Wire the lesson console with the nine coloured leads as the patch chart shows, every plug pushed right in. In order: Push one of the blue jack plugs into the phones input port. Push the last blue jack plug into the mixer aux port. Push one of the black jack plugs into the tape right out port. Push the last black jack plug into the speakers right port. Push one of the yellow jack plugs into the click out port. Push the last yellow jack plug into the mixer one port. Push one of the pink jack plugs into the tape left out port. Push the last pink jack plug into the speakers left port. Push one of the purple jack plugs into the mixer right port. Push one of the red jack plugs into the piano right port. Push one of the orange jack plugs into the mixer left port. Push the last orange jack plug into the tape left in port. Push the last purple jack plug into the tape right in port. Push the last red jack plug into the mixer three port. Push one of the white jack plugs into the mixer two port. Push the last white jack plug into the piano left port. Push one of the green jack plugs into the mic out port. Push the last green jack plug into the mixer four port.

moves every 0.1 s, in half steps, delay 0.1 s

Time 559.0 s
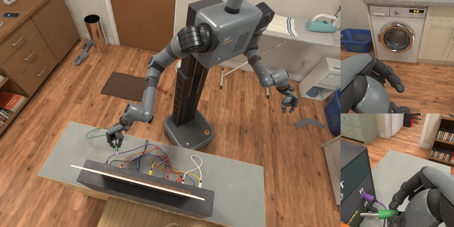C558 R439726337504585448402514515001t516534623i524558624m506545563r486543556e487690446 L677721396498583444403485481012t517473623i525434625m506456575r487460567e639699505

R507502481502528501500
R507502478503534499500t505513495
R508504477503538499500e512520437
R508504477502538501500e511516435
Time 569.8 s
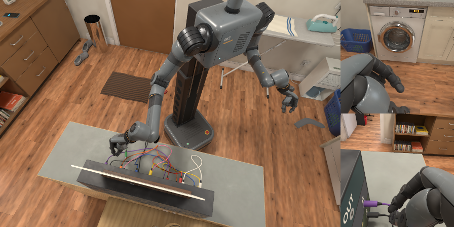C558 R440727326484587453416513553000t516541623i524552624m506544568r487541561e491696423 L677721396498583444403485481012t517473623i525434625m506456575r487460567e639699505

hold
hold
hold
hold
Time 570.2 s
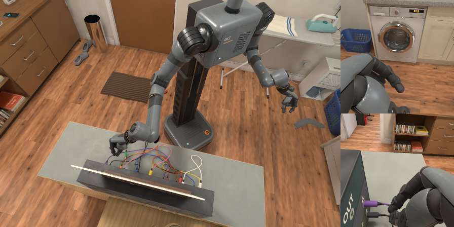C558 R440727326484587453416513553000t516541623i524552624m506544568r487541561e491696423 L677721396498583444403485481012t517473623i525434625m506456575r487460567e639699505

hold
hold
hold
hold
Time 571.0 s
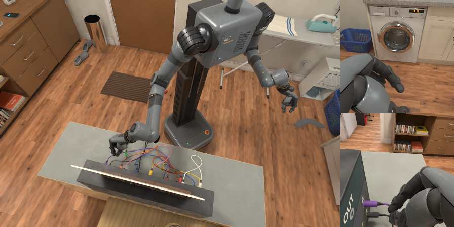C558 R440727326484587453416513553000t516541623i524552624m506544568r487541561e491696423 L677721396498583444403485481012t517473623i525434625m506456575r487460567e639699505

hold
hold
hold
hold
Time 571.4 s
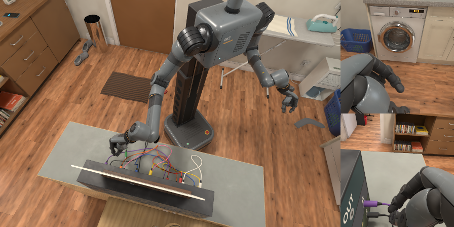C558 R440727326484587453416513553000t516541623i524552624m506544568r487541561e491696423 L677721396498583444403485481012t517473623i525434625m506456575r487460567e639699505

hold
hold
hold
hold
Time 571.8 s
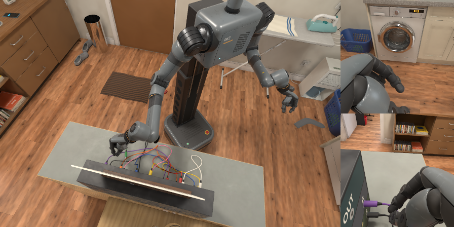C558 R440727326484587453416513553000t516541623i524552624m506544568r487541561e491696423 L677721396498583444403485481012t517473623i525434625m506456575r487460567e639699505

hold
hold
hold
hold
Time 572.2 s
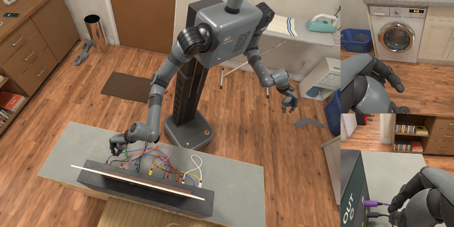C558 R440727326484587453416513553000t516541623i524552624m506544568r487541561e491696423 L677721396498583444403485481012t517473623i525434625m506456575r487460567e639699505

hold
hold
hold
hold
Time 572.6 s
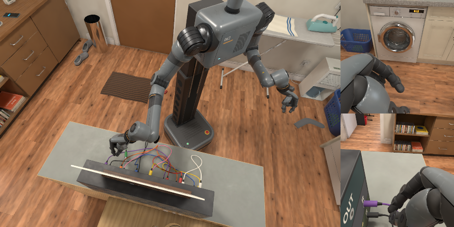C558 R440727326484587453416513553000t516541623i524552624m506544568r487541561e491696423 L677721396498583444403485481012t517473623i525434625m506456575r487460567e639699505

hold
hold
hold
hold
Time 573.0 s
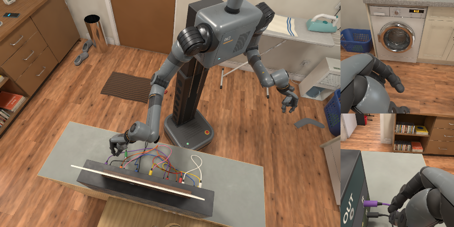C558 R440727326484587453416513553000t516541623i524552624m506544568r487541561e491696423 L677721396498583444403485481012t517473623i525434625m506456575r487460567e639699505

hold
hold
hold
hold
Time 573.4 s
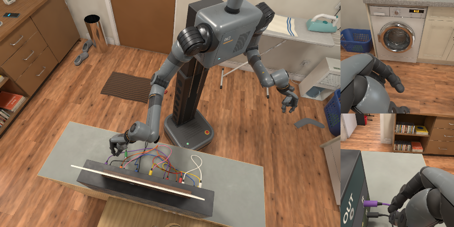C558 R440727326484587453416513553000t516541623i524552624m506544568r487541561e491696423 L677721396498583444403485481012t517473623i525434625m506456575r487460567e639699505

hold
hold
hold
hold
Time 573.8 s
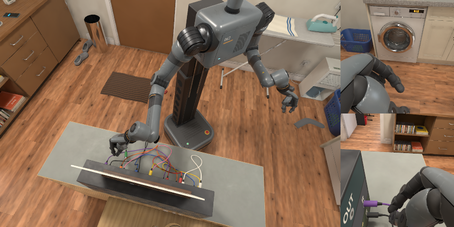C558 R440727326484587453416513553000t516541623i524552624m506544568r487541561e491696423 L677721396498583444403485481012t517473623i525434625m506456575r487460567e639699505

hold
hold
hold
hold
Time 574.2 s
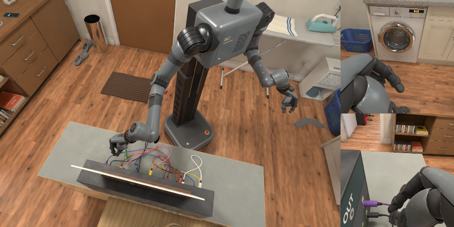C558 R440727326484587453416513553000t516541623i524552624m506544568r487541561e491696423 L677721396498583444403485481012t517473623i525434625m506456575r487460567e639699505

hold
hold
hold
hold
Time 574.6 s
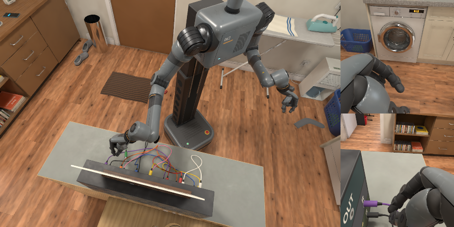C558 R440727326484587453416513553000t516541623i524552624m506544568r487541561e491696423 L677721396498583444403485481012t517473623i525434625m506456575r487460567e639699505

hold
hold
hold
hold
